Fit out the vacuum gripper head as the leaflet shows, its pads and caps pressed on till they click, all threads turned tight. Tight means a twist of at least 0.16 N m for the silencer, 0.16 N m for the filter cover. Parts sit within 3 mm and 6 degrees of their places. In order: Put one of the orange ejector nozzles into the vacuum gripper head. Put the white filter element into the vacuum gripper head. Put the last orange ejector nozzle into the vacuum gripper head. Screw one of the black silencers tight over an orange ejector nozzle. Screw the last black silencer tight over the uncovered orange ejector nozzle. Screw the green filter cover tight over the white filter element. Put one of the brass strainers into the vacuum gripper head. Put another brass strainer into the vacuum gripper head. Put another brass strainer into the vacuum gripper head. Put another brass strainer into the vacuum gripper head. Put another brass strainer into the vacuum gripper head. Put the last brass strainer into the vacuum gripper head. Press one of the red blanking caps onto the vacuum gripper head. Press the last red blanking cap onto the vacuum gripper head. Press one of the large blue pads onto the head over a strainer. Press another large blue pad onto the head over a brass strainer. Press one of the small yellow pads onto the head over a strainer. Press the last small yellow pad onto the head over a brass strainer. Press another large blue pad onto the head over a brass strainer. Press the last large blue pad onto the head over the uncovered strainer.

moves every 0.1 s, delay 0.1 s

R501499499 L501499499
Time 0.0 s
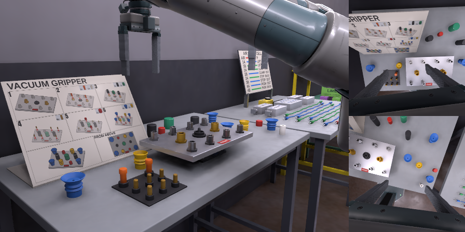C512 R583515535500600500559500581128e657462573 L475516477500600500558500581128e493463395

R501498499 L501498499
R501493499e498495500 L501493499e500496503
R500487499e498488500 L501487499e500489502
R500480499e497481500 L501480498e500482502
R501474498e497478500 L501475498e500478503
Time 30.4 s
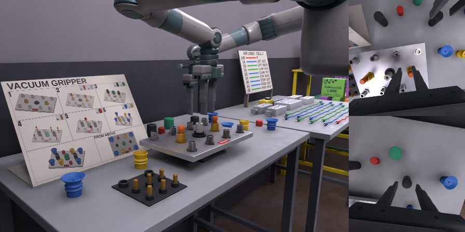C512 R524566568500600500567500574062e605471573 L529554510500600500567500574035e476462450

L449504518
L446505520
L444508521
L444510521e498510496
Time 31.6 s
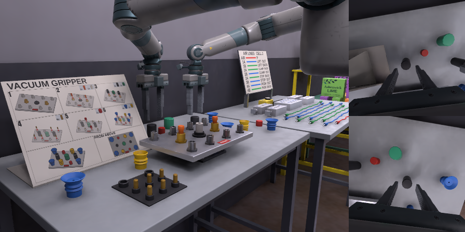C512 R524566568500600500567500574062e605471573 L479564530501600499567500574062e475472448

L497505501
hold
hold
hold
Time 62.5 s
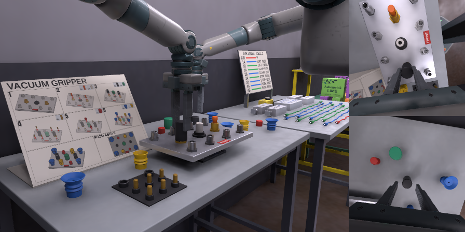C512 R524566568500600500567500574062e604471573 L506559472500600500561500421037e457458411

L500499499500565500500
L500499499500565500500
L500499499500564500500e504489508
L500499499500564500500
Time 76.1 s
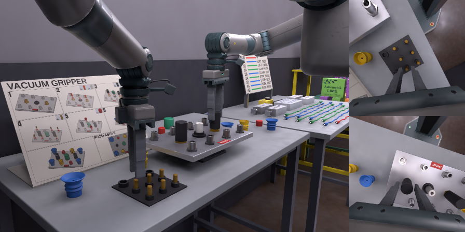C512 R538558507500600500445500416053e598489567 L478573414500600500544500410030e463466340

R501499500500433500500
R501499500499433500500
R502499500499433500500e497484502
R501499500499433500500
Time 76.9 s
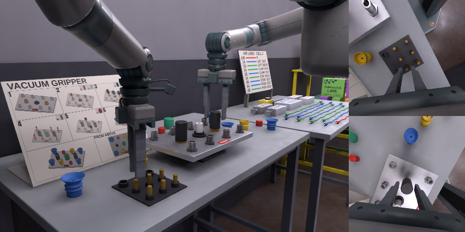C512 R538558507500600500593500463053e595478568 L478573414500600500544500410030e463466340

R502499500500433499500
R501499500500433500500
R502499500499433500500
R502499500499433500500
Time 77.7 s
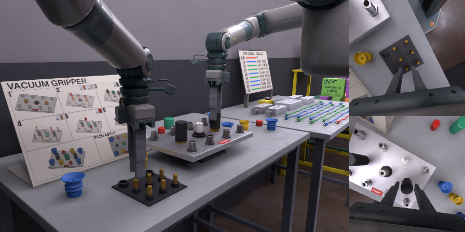C512 R538558507500600500530500595053e593469568 L478572414500600500544500410030e463466340

R501499500500481500500
hold
hold
R502500500500500500460
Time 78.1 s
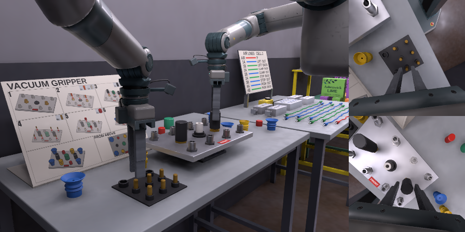C512 R538558507500600500506500600053e592467568 L478573414500600500544500410030e463466340

R502500500500501500460
R502500500500501500460
R502500500500500500490
R502500500500500500490
R502499500500500500490
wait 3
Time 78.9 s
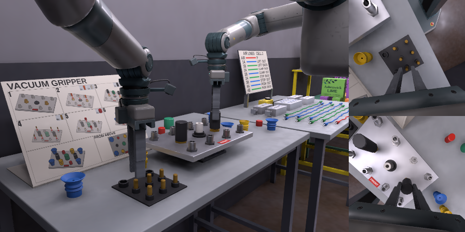C512 R538558507500600500507500600037e592467568 L478573414500600500544500410030e463466340

hold
R502500500500522500500
R502500500500544500500e501506500
R502500500500559500500
R502500500500562500500
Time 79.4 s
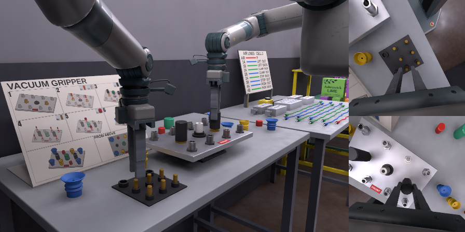C512 R538558507500600500538500592037e593468568 L478573414500600500544500410030e463466340

R502500500500563500500
R502500500501563500500
R502500500501564500500e501512499
R501500500501564500500
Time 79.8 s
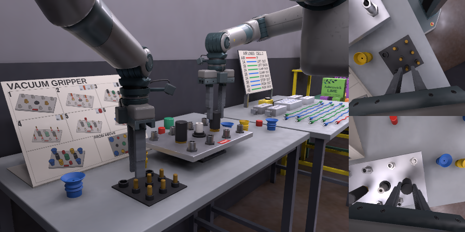C512 R538558507500600500592500539037e594473568 L478573414500600500544500410030e463466340

R501500500501564500500
R501500500501564500500e501511499
R501500500501564500500
R501500500501563500500
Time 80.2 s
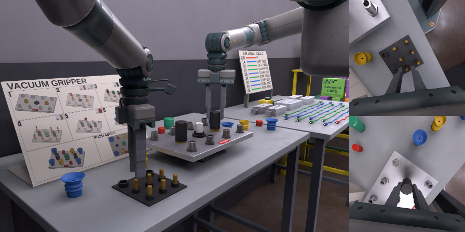C512 R538558507500600500593500462037e595477568 L479573414500600500544500410030e463466340

R501500500501563500500
R501500500501564500500
R501500500501564500500e501512498
R501500500500564500500
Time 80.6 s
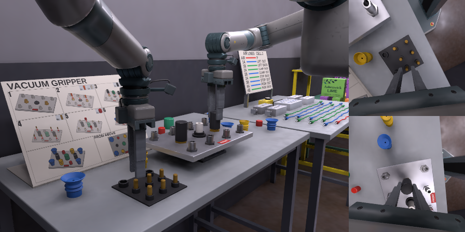C512 R538558507500600500539500408037e596482568 L478573414500600500544500410030e463466340

R501500500501563500500
R501500500501563500500
R501500500501564500500
R501500500501564500500e502514497
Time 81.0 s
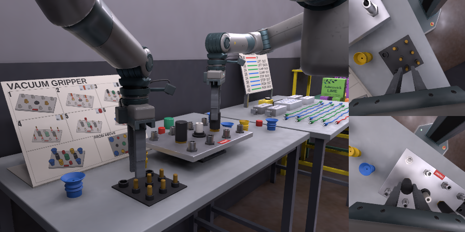C512 R538558507500600500462500407037e598487567 L478573414500600500544500410030e463466340

R501500500501564500500
R501500500501563500500
R501500500501564500500
R501500500501560500500e500513496
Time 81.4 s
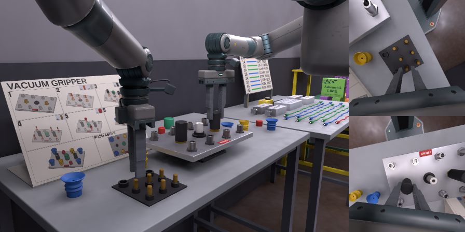C512 R538558507500600500408500461037e599492566 L478573414500600500544500410030e463466340

R501500500501542500500
hold
hold
hold
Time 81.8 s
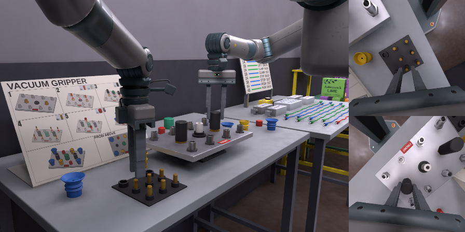C512 R538558507500600500400500507037e600496565 L478573414500600500544500410030e463466340

hold
R502500501500501499516
hold
hold
R501499500501500500500
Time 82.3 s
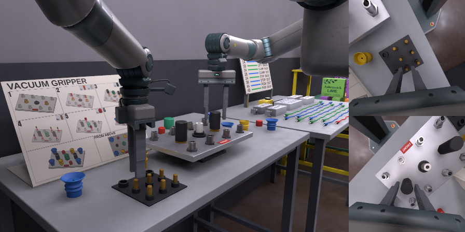C512 R538559507500600499400500507052e600496565 L478573414500600500544500410030e463466340

R501499500501496500500
R502499499500478500500
R502499500500458500500
R501499500500443500500
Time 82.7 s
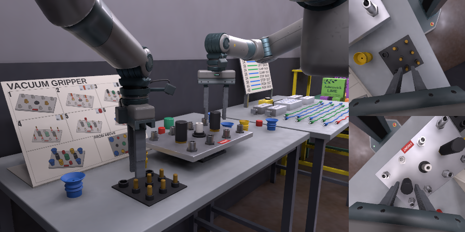C512 R538559507501600500400501500053e599495565 L478573414500600500544500410030e463466340

R501499500499438500500
R501499500499437500500e497483504
R502499500499437500500
R502499500500437500500
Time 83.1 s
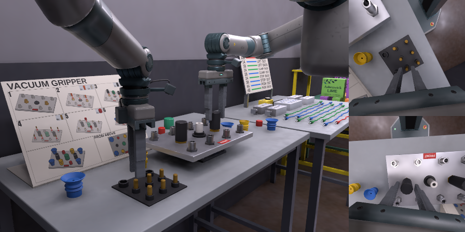C512 R538559507501600500425501433053e598490566 L478573414500600500544500410030e463466340

R502499500499437500500
R501499500499437500500
R501499500499437500500e497485502
R501499500500437500500
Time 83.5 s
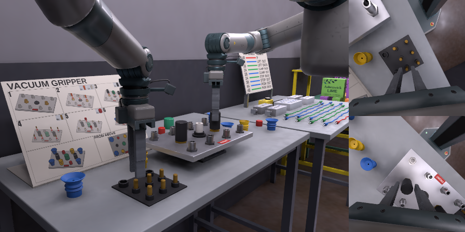C512 R538559507501600500494500400053e597485567 L478573414500600500544500410030e463466340

R501499500500437500500
R502499500499437500500
R501499500499437500500e496485501
R502499500499437500500
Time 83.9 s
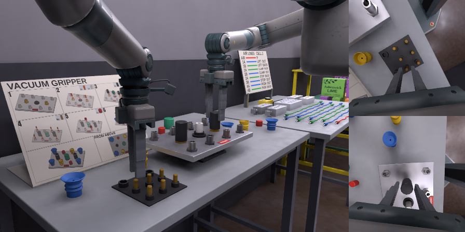C512 R538559507500600500566500425053e596480568 L478573414500600500544500410030e463466340

R501499500500437500500
R501499500500438500500
R501499500500438500500
R502499500499437500500
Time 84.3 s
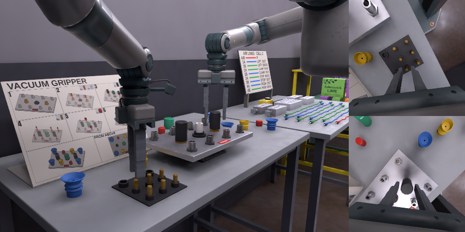C512 R538559507500600500600500493053e594475568 L478573414500600500544500410030e463466340

R502499500499437500500e496487499
R501499500500437500500
R501499500500437500500
R501499500500437500500
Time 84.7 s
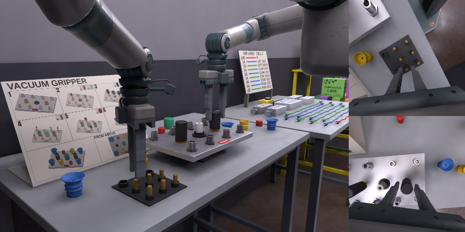C512 R538559507500600500582500557053e593471568 L478572414500600500544500410030e463466340

R501499500500440500500
R502500500500456500500
R502499500500475500500
R502499500500490500500
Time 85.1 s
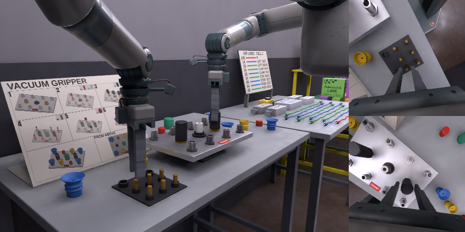C512 R538559507500600500521500598053e592468568 L478573414500600500544500410030e463466340

hold
hold
R501499500500500500460
R501499500500500500460
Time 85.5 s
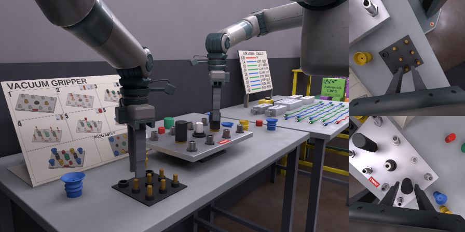C512 R538559507500600500506500600053e592467568 L478573414500600500544500410030e463466340

R501499500500500500462
hold
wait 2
R501499500500522500500e500501500
R501499500500544500500
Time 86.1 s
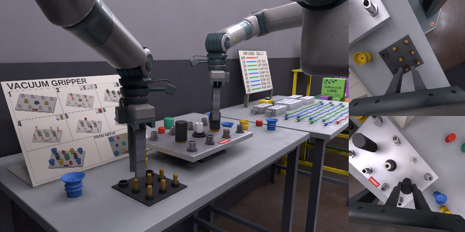C512 R538559507500600500506500600037e592467568 L478573414500600500544500410030e463466340

R501499500500559500500
R501499500501562500500
R501499500501563500500
R501499500501564500500e501509500
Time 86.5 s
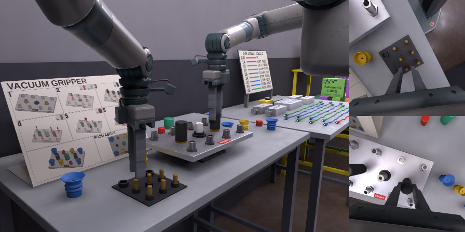C512 R538559507500600500563500578037e593470568 L478573414500600500544500410030e463466340

R501499500501564500500
R501499500501564500500
R501499500501564500500
R501499500501564500500
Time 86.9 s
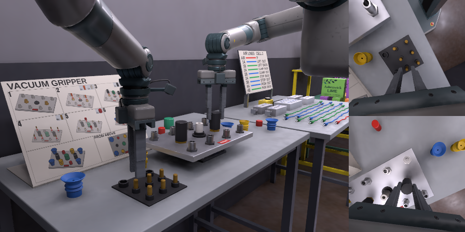C512 R538559507500600500599500511037e594474568 L478573414500600500544500410030e463467340

R501499500501563500500
R502499500501563500500e502511499
R502499500500564500500
R502499500500564500500
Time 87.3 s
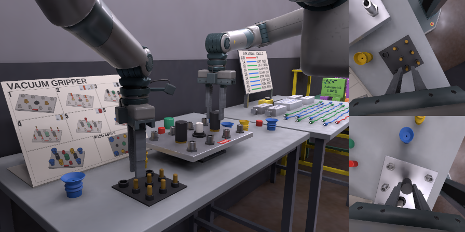C512 R538559507500600500584500445037e596479568 L478573414500600500544500410030e463466340

R502499500500564500500
R502499500501564500500e502513498
R501499500501564500500
R501499500500564500500
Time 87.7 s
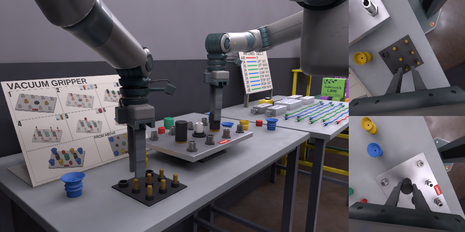C512 R538559507500600500510500401037e597484568 L478573414500600500544500410030e463466340

R502499500500563500500
R502499500501563500500e501513497
R502499500501563500500
R502499500500564500500
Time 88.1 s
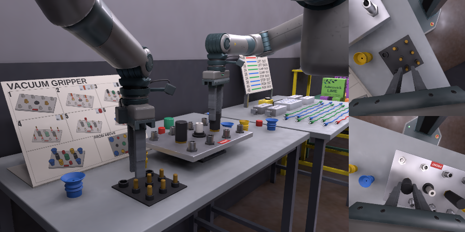C512 R538559507500600500437500422037e598490567 L478573414500600500544500410030e463466340

R502499500500564500500
R502499500501560500500e501514496
R502499500501542499500
hold
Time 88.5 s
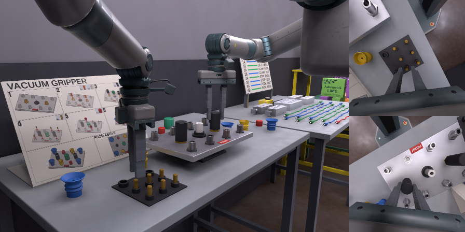C512 R538559507500600500401500489037e600495566 L478573414500600500544500410030e463466340

R502499500500507500500
hold
hold
R502499500500500499516
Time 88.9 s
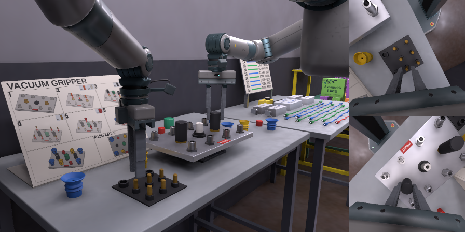C512 R538559507500600500400500508037e600496565 L478573414500600500544500410030e463466340

hold
hold
hold
R501500500500496500500
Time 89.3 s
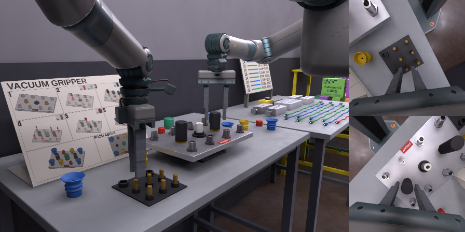C512 R538559507501600500400501508053e600496565 L478573414500600500544500410030e463466340

R501500500500478500500
R501499500500457501500
R501499500500443501500
R501499500500438500500e496482504
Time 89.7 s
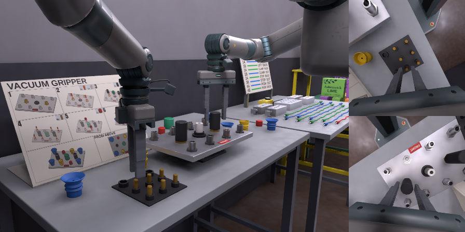C512 R538559507500600500403500475053e599495565 L478573414500600500544500410030e463466340

R502499500500436500500
R501498500500436500500
R501499500499436500500
R501499500499436500500
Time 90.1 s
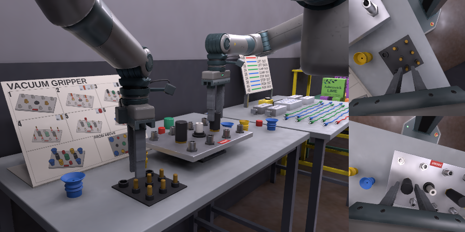C512 R538559507500600501441501419053e598489567 L478573414500600500544500410030e463466340

R502499500499436500500e496484502
R502499500500437500500
R502499500500437500500
R501499500500436500500
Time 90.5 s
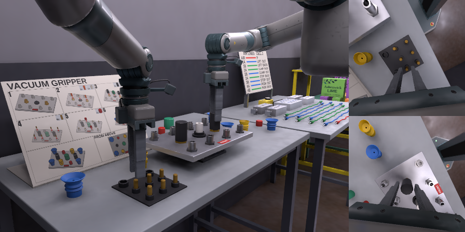C512 R538559507500600500525500403053e597483568 L478573414500600500544500410030e463466340

R501499500499436500500
R501499500499436500500e496484501
R502499500500437500500
R501499500500436500500
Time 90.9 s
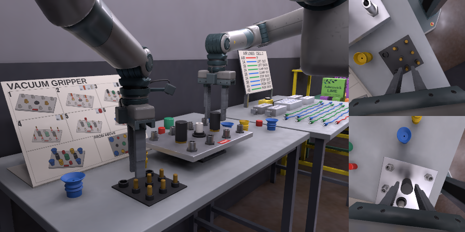C512 R538559507500600500586500450053e596479568 L478573414500600500544500410030e463466340

R501499500500436500500
R501499500500436499500
R502499500500437499500
R502499500500436500500
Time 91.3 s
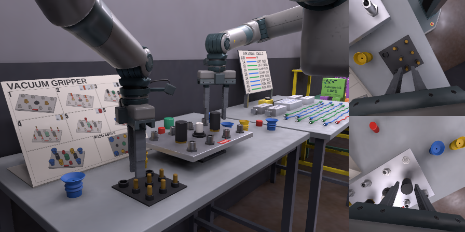C512 R538559507500600500597500526053e594474568 L478573414500600500544500410030e463466340

R501499500499436500500e497487500
R501499500499436500500
R501499500500437500500
R501499500500440500500
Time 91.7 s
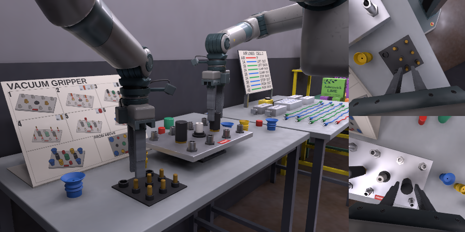C512 R538559507500600500558500581053e593470568 L478573414500600500544500410030e463466340

R502499500500456500500
R501499500500474500500
hold
hold
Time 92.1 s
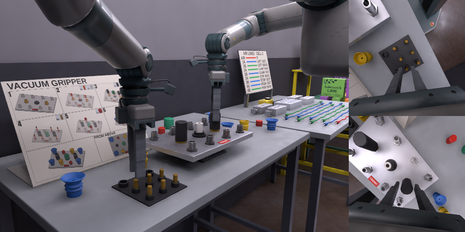C512 R538559507500600500502500600053e592467568 L478573414500600500544500410030e463466340

hold
R502499500500500500460
R502499500500500500460
R502499500500500500460
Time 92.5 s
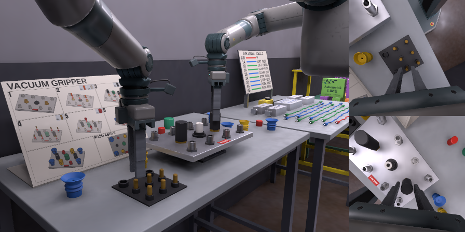C512 R538559507500600500501500600049e592467568 L478573414500600500544500410030e463466340

R502500500500500500490
R502500500500500500490
R502500500500500500490
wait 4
R502500500500522500500e499502499
R502500500500545500500
R502500500500561500500
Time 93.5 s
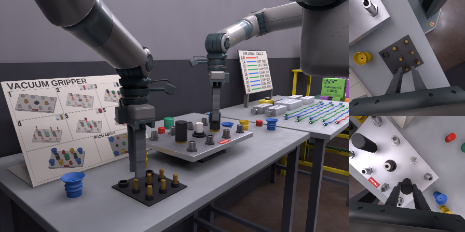C512 R538559507500600500515500599037e592467568 L478573414500600500544500410030e463466340

R502500500500564500500
R502500500500565500500e503513500
R502500500501565500500
R502500500501565500500
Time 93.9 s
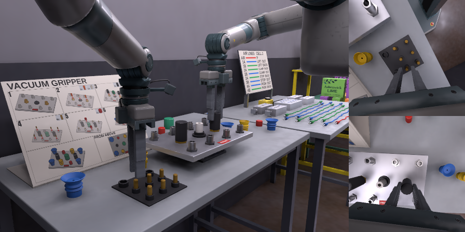C512 R538559507500600500580500559037e594471568 L478573414500600500544500410030e463466340

R502500500501565500500
R501500500501565500500e501512499
R501500500500565500500
R501500500500565500500
